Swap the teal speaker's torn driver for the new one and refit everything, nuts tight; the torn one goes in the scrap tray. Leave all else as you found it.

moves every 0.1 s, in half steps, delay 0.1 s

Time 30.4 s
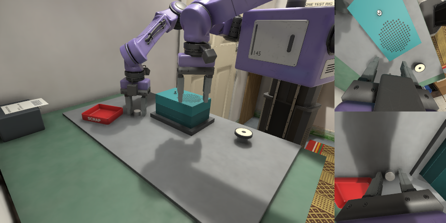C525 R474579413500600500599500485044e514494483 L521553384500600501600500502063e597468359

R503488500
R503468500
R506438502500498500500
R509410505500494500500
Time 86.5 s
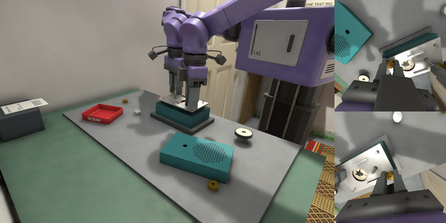C525 R510561422500600500431500573021e511498507 L521561389500600500461500592021e594467366

R502502501499458502500 L506500502500458500500
hold
hold
hold
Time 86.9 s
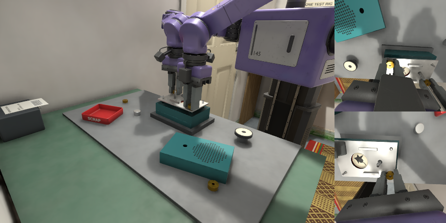C525 R510561422500600500414500550021e511499507 L521561389500600500437500577021e593465369

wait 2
R503502502500502500510 L506500502500502500510
R503502502500510500508 L506500502500512500508
R504500501500548500500e500492490 L506500502500550500500
R504500498500592500500 L504500501500594500500
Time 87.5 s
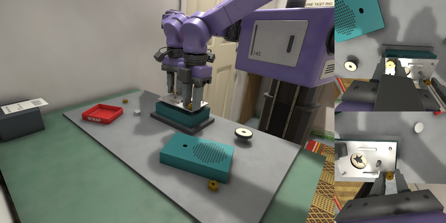C525 R510561423500600500418500558029e511498507 L521560389500600500444500583029e594466367

R504500498500622500500e503474490 L503502500500622500500e493546454
R503502500500632500500 L503502500498630499500
R503500500502632501500e504472488 L503502500498632499500e494554457
R502500501502632501500 L502500501500632500500
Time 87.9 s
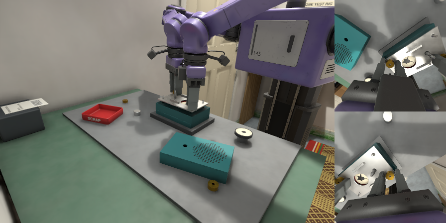C525 R510561422500600500474500596029e511494506 L521560389500600499509501600029e594471361

R503500500500632500500e507468485 L502502501501632498500
R503500500500634500500 L503502500500632500500
R503500500500632500500e508468486 L503502500500632500500e494552472
R502500501502632501500 L504500501500632500500
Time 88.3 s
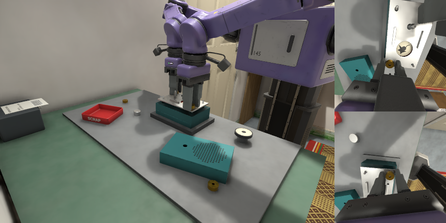C525 R510561422500600500562500578029e514485505 L521560389500600500586500551029e594480353

R503500502500632500500e511470483 L504502501500632500500e493554477
R502500501500632500500 L503502500500632500500
R503502500500632500500e513466480 L503502500500632500500e495552483
R502500501502632501500 L503500500500632500500
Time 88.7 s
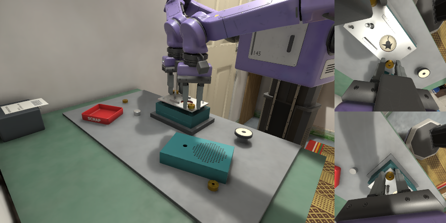C525 R510561422500600500600500507029e516478502 L521560389500600500596500471029e594488349

R503500500502632501500e517464475 L503502500500632500500e496550489
R503500500500632500500 L502502501500632500500
R503502500500634500500e521464473 L503502500500632500500e495548493
R502500501500634500500 L503500502500632500500
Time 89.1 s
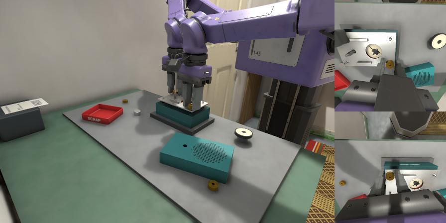C525 R510561422500600500572500430029e520470499 L521560389500600500542500409029e594496347

R502500501500632500500e528462468 L504502501500632500500e495548496
R502500501499624502500 L504502501500626500500
R502500501499586502500 L503502500500586500500
R503500500500542500500 L503500500500542500500
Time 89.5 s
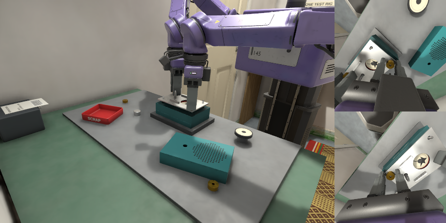C525 R510561422500600500510500400029e525464495 L521561389500600499474500403029e594501346

L502500501
R503502502500500500484 L502502501500502500484
hold
hold
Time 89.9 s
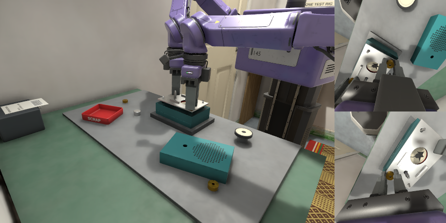C525 R510561422500600500500500400021e527462493 L521560389500600499464500407021e594502346

hold
R503500502500492500500e488514498 L503502502500492500500
R503500502500454500490e478528508 L503502502500452500500e498496503
R503500502500410500500 L503502502502408501500
R503500502500378500500e463550521 L503502502499378502500e499472507
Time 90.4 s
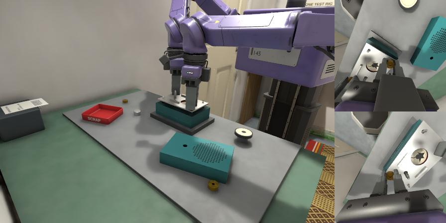C525 R510561422500600500508500400021e525463494 L521560389500600499472500404021e594502346

R503500502500368500500 L503502502499370502500
R503500502500366500500e465556518 L504502501500368500500e496466512
R502500501500366500500 L504502501500368500500
R502500501500368500500e473554514 L504502501500366500500e496468515
